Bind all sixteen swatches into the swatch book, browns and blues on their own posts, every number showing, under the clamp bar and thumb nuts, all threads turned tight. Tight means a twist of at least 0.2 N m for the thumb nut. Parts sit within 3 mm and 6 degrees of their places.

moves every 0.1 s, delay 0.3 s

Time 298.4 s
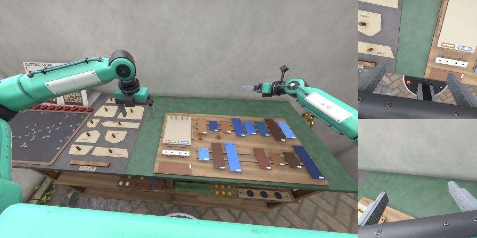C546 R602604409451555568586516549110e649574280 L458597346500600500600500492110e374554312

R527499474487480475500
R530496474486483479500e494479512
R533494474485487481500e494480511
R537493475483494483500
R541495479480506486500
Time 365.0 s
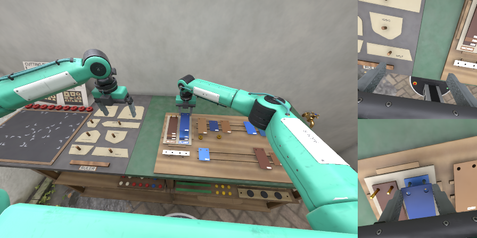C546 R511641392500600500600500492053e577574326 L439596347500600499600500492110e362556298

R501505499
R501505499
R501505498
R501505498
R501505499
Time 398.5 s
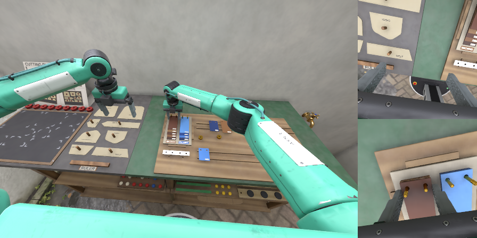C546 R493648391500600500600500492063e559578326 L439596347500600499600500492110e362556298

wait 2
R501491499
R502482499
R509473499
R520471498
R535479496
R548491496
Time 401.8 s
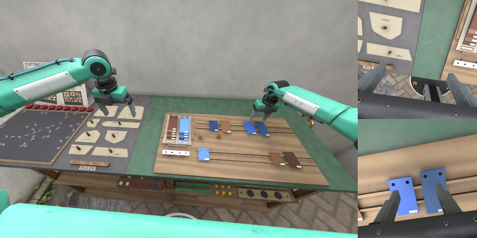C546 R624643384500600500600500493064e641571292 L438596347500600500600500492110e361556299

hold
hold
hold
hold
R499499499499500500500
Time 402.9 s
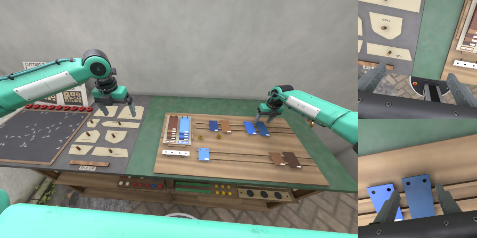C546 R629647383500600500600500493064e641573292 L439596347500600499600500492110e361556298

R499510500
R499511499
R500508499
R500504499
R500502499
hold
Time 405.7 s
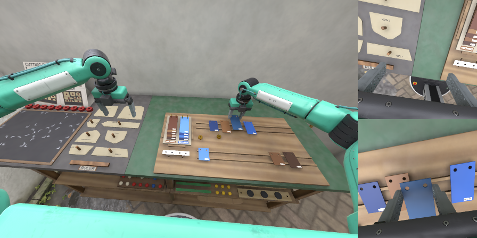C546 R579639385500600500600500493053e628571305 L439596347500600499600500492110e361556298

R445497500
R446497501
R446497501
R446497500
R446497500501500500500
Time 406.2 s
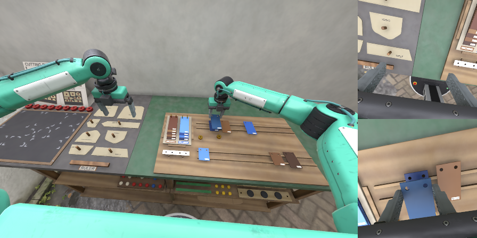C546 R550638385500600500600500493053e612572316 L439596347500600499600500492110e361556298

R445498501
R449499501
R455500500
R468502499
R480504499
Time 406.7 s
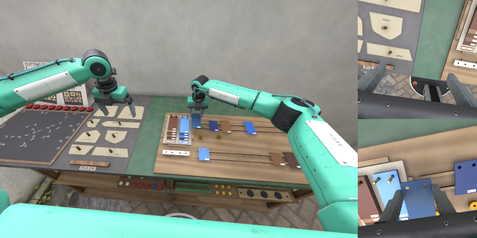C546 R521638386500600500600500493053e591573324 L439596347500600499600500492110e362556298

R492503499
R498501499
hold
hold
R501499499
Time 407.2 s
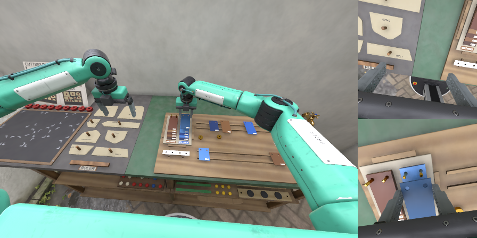C546 R511639386500600500600500493053e583574325 L439596347500600499600500492110e362556298

hold
hold
R502499499
hold
R502499499
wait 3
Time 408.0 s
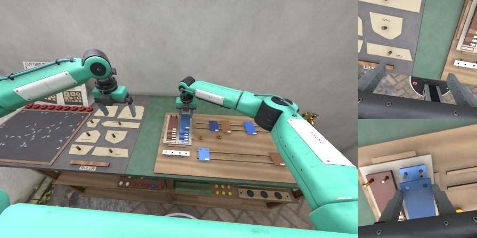C546 R511639386500600500600500493053e583574325 L439596347500600499600500492110e362556298

R500499501
R500499503
R499499504500501500500
R500499505
R500500505
R500501504
R500501502
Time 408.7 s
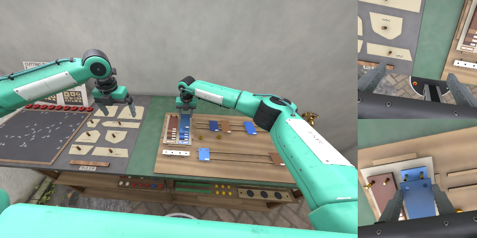C546 R511640388500600500600500492053e581574326 L439596347500600499600500492110e362556298

R500502501
R501503500
R501505499
R501505498
R501505498
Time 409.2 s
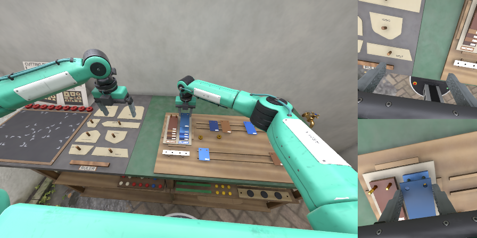C546 R510641390500600500600500492053e579575326 L439596347500600499600500492110e362556298

R501505499
R501505499
R501505498
R501505498
R501505499
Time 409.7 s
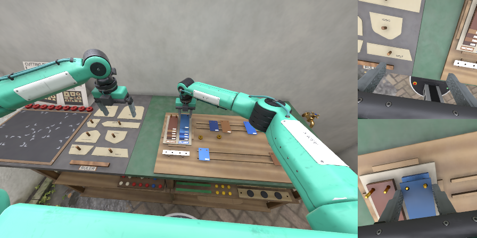C546 R511644390500600500600500492053e578576326 L439596347500600499600500492110e362556298

R501504499
R501504499
R501504499
R501503499500500500510
R501501499500500500507
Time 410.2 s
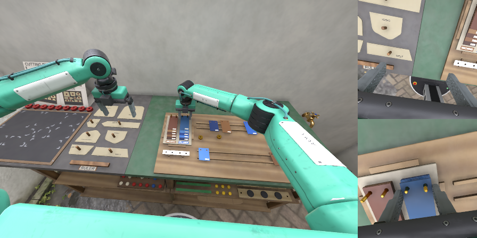C546 R511647389500600500600500492053e578578325 L439596347500600499600500492110e362556298

hold
hold
hold
hold
R500491499
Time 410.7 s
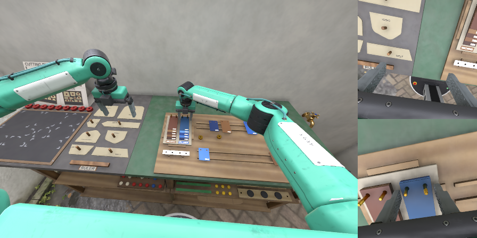C546 R511648390500600500600500492060e578579325 L439596347500600499600500492110e362556298

R502482499
R509473498
R519470497
R533479496
R546491496500500500504
R551499495
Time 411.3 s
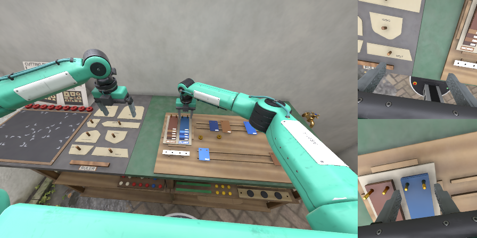C546 R513641389500600500600500492060e583574325 L439596347500600499600500492110e362556298

R552499495
R551500495
R551500495
R550500494
R550500495
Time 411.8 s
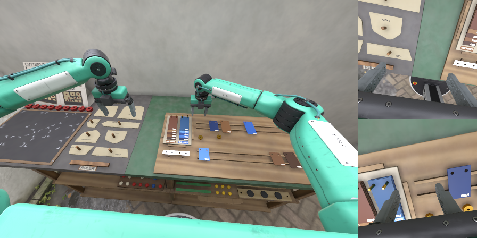C546 R536637388500600500600500492064e603572320 L439596347500600499600500492110e361556298

R551502495
R549505495e525498485
R543513496500499500500
R534519497
R520521497
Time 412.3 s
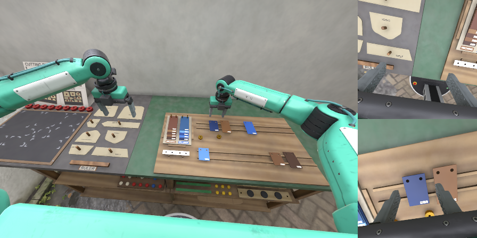C546 R563638386500600500600500492064e620572310 L439596347500600499600500492110e361556298

R507515498
R500508498
hold
hold
hold
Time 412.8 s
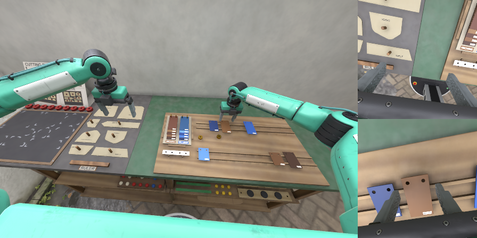C546 R574647385500600500600500493064e624575307 L439596347500600499600500492110e361556298

hold
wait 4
R499505499
R499510499
R499511499
R500508499
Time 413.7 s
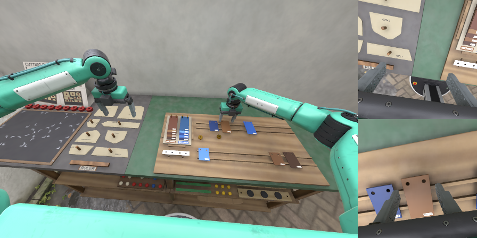C546 R574648385500600500600500493064e624575307 L439596347500600499600500492110e361556298

R500505498
R500502499
R500500499
R501500499500500500478
hold
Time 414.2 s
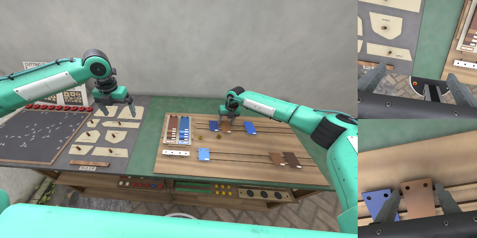C546 R574652385500600500600500493064e623577307 L439596347500600499600500492110e361556298

hold
hold
R500499499
R500494499
R499487499
R494477499
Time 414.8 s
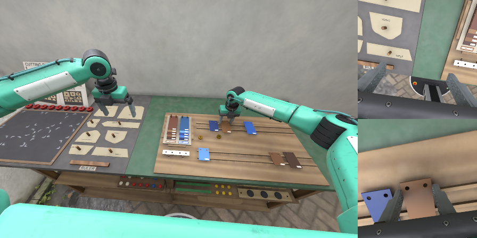C546 R574652385500600500600500493053e623577307 L439596347500600499600500492110e361556298

R485471499
R470475500
R456484501
R448493501
R446495501
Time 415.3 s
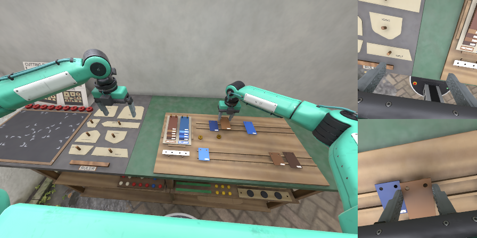C546 R567642385500600500600500493053e621573310 L438596347500600500600500492110e361556299

R447496501
R448496501
R447496500
R448497501
R448497501
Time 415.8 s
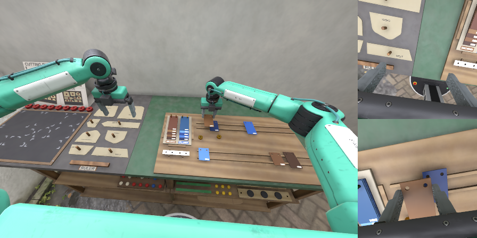C546 R539639386500600500600500493053e604573319 L439596347500600499600500492110e361556298

R447496501
R447496500
R449497500
R455498500
R461500500
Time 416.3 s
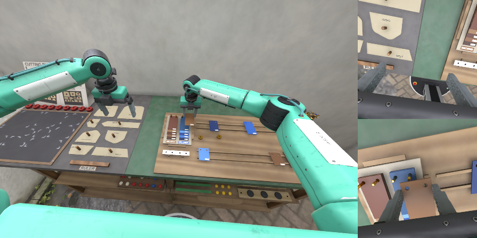C546 R511638387500600500600500493053e582573326 L439596347500600499600500492110e362556298

R474503500
R485505499
hold
R500500499
hold
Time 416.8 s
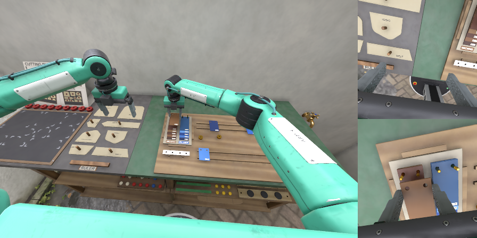C546 R494639387500600500600500493053e566574327 L439596347500600499600500492110e362556298

hold
hold
R500499501
R500499503
R499499504500501500500
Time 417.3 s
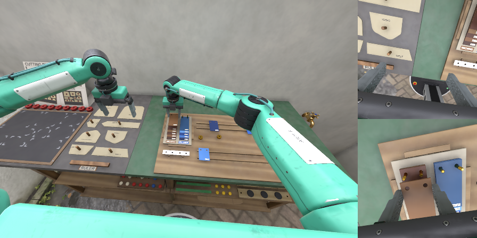C546 R493639387500600500600500493053e565574327 L439596347500600499600500492110e362556298

R499499504
R499499504
R500500504
R500501503
R501502500
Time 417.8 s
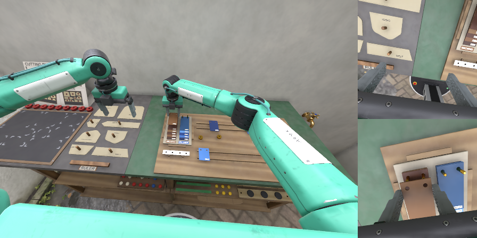C546 R493640390500600500600500493053e562574327 L439596347500600499600500492110e362556298

R501504499
R501505499
R501505499
R501505498
R501505498
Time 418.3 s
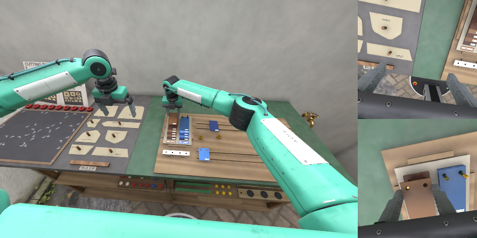C546 R492641391500600500600500492053e560575327 L439596347500600499600500492110e362556298

R501505498
R501505499
R501505499
R501505499
R501505498
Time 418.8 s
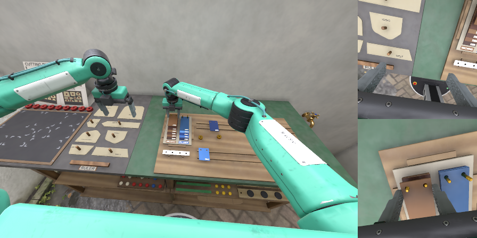C546 R492645391500600500600500493053e559577326 L439596347500600499600500492110e362556298

R501503498
R501502499500500500510
R501500499500500500507
hold
hold
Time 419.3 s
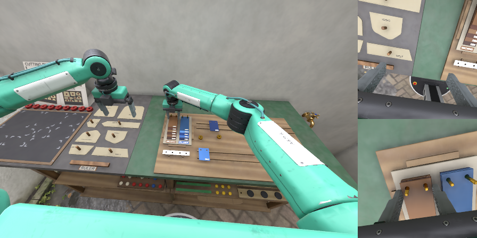C546 R492647391500600500600500492058e559578326 L439596347500600499600500492110e362556298

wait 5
R501499498
hold
hold
R502491499
R503483498
R511474498
R522474497
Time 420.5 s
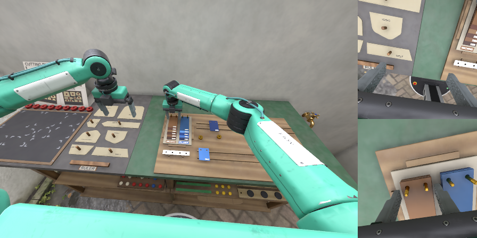C546 R492647391500600500600499493060e559578326 L439596347500600499600500492110e362556298

R538482496
R550493495
R556500495
R556501495
R555501495
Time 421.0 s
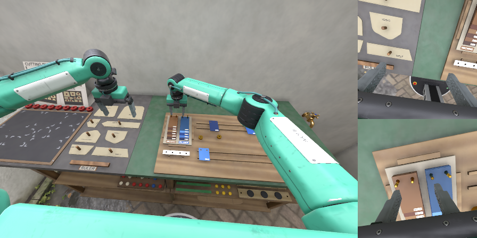C546 R504637390501600500600499493060e576573327 L439596347500600499600500492110e362556299

R555501495500499500504
R555501494
R556501494
R556501495
R556501495
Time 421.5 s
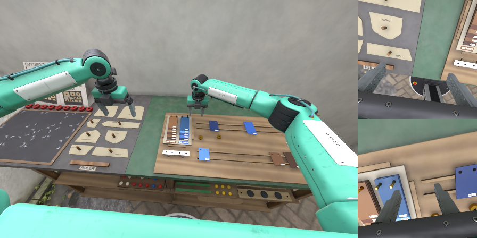C546 R532638388500600500600500493064e601573320 L439596347500600499600500492110e362556298

R555501495
R556501494
R555501494
R555501495e525496483
R554501495
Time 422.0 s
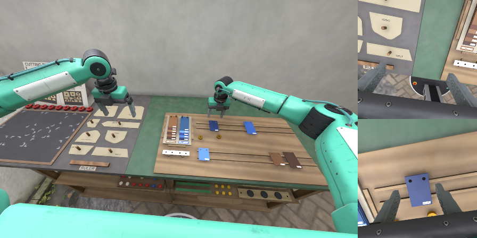C546 R561639386500600500600500493064e620572310 L439596347500600499600500492110e361556298

R555501495
R555502494
R554503495
R549508495
R538512496
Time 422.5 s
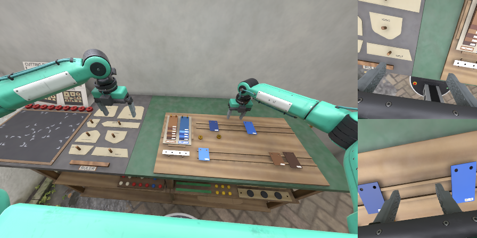C546 R590640384500600500600500493064e634571300 L439596347500600499600500492110e361556298

R525514497
R512512498500500500500
R503507499
hold
hold
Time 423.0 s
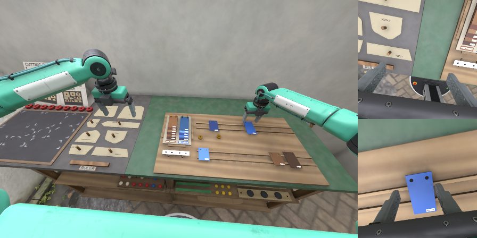C546 R610646383500600500600500493064e638573294 L438596347500600499600500492110e361556299

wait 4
R499499499
hold
hold
hold
R500504499
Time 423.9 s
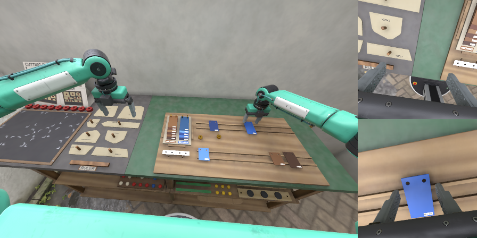C546 R610647383500600500600500493064e638573295 L439596347500600499600500492110e361556299

R500510499
R500511499
R500508500
R499504500
R499502499
hold
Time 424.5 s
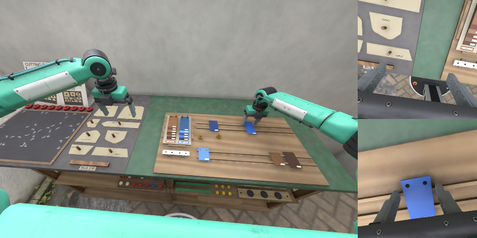C546 R610651383500600500600500493064e637575295 L438596347500600499600500492110e361556298

R500500498500500500478
hold
hold
hold
R500499499
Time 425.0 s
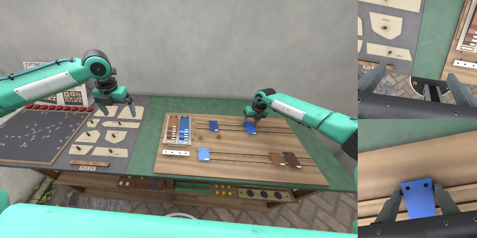C546 R610652383500600500600500493053e637576295 L439596347500600499600500492110e361556299

R500494499
R499488499
R494477500
R485470500
R470474501
R457485501
R449492501e481497520
